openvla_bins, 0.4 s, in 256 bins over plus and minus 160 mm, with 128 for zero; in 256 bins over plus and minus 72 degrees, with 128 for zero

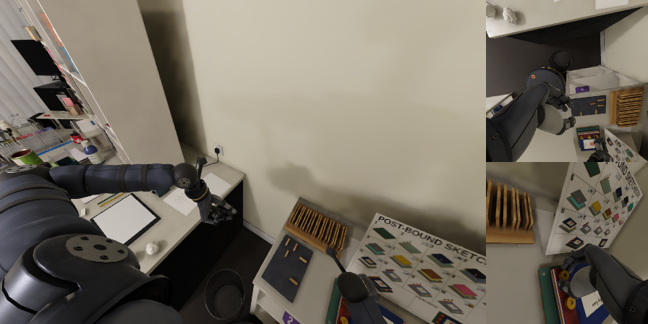R 399 471 601, 0 77 64, 97 -16 19, 20, tips 15 29 124, 24 64 125, 6 64 124, -10 42 56, -22 41 51. L -43 180 571, 87 44 23, 48 -64 -60, 17, tips 15 -31 125, 24 -62 126, 6 -63 125, -10 -40 66, -21 -39 60. Base. Camera 808, 0 -77 -64

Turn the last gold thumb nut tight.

128 128 128 128 64 74 54 128 128 128 128 129 128 128 128 128 128 127 130 128 127 129 128 128 128 128 128 128 44 128 128 128 128 128 128 128 128 128 128 128 128 128 128 128 128 128 128
